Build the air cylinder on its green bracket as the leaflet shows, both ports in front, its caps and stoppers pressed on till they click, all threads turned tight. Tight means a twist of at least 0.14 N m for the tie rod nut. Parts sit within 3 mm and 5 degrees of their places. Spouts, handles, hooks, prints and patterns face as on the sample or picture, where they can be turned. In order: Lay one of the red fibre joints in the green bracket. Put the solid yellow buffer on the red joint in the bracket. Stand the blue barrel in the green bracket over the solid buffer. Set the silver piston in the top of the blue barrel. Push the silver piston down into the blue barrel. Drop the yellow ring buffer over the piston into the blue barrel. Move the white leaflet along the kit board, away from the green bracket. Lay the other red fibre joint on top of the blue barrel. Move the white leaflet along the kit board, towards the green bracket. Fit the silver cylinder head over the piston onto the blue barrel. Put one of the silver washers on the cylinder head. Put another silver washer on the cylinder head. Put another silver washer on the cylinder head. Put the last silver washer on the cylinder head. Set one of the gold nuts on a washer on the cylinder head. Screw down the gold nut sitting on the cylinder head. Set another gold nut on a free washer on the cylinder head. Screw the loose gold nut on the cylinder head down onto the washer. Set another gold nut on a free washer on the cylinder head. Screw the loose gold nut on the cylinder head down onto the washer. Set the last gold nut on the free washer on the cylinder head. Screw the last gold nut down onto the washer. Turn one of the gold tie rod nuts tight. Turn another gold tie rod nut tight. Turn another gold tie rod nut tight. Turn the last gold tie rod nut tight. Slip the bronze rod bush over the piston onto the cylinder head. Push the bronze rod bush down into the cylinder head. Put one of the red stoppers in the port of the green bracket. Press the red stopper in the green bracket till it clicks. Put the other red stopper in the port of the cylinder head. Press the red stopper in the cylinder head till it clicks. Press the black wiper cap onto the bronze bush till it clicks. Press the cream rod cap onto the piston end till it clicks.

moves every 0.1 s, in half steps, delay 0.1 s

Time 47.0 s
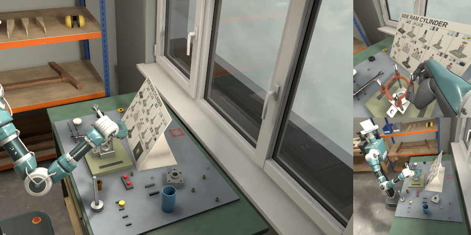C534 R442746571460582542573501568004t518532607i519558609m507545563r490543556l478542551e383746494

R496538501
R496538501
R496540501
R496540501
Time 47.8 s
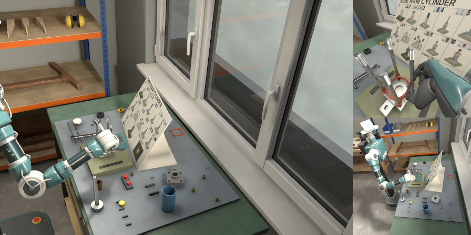C534 R441763571461582542573501568004t518533607i519558609m507545563r490543556l478542551e377750494

R498526501e490510508
R498518501t501504497
R498510501
hold
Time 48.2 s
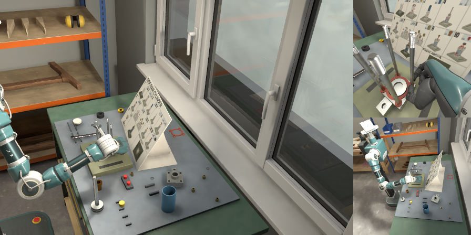C534 R441767571461582542573501568004t518533607i518558609m507545563r490543556l478542551e375751495

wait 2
Rt500502499i501496498
R498496501t500500501i500499500
R499496498t500499500i500501500
R501494497t500498500i500502500
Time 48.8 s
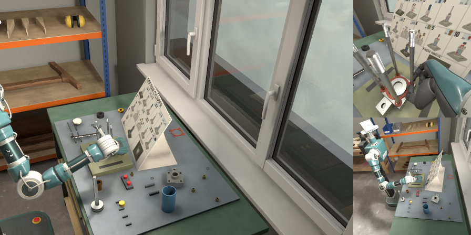C534 R441767571461582542574501568004t518532607i518558609m507545563r490543556l478542551e375751495

R506490492t500497500i499504500m500500501
R510480486t500495500i499507499m500499505r500500503l500500503
R510456486t500497499m500500506r500498506l501498505
R506430492t500499499m500500506r500496505l501497506
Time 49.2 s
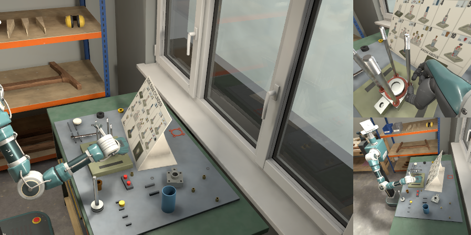C534 R443764568461582542574501568011t518528607i518564608m507544566r490543558l478542553e377750493

R503408497m500500506r500498505
R501398497m500499505r500501503l500500502
R501394497r500501503l500500502
R501394497r500500502
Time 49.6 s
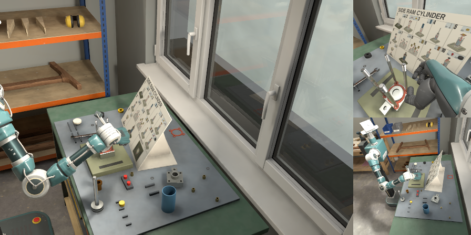C534 R444745567461582542574501568012t518528606i517566608m507543573r490541564l478540558e386744492

R499402498
R499416498r500499501
R497436499
R497456499
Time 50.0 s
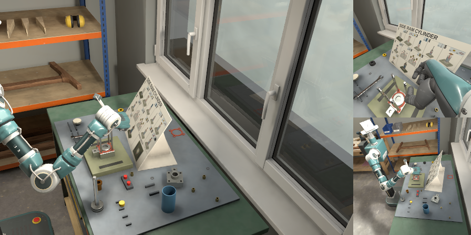C534 R445726567461582542574501568012t518528606i517566608m507543574r490540566l478539559e394737493

R498478501
hold
hold
hold
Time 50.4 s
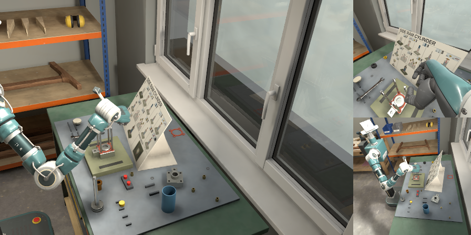C534 R445722567461582542573501568012t518528606i517566608m507543574r490540566l478539559e396736493

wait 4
Rt500500501i500501502m500500501
Rt500494509i500509510m499501512
Rt501479517i500524517m498511533
Rt500467516i504533513m499540547
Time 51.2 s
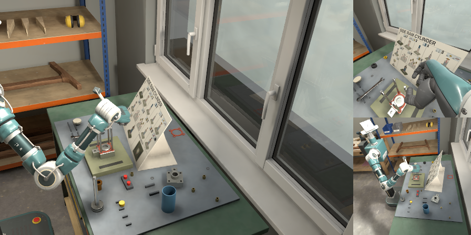C534 R445722567461582542573501568025t518520616i517578620m506544589r490540566l478539559e395736493

Rt498468507i506525505m501559536
Rt497481500i506511500m502550516
Rt497492498i503506499m501527502
hold
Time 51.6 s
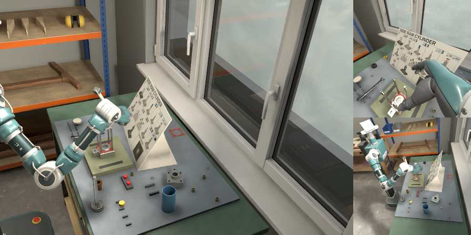C534 R445722567461582542573501568096t516489623i523604625m506604626r490540566l478539559e395736493

Rm500503500
Rt501502500i498503499m498508498
Rt502510502i499492502m498508498
Rt502512503m499508498
